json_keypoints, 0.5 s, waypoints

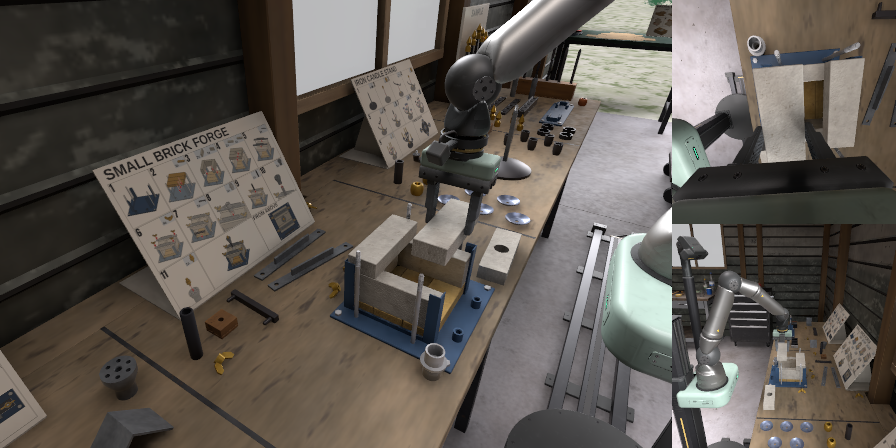R 406 223 195, 0 3 -100, 100 -2 0, 56. Base. Camera 246 837 556, 45 -72 -52, -85 -53 0
{"arm": {"points": [406.3, 220.2, 315.4, 368.0, 223.9, 195.5, 444.1, 222.6, 195.3]}, "base": [0.0, 0.0, 0.000]}

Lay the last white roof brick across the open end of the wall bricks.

{"arm": {"points": [406.3, 226.8, 268.4, 373.1, 231.4, 148.5, 439.2, 230.0, 148.4]}}
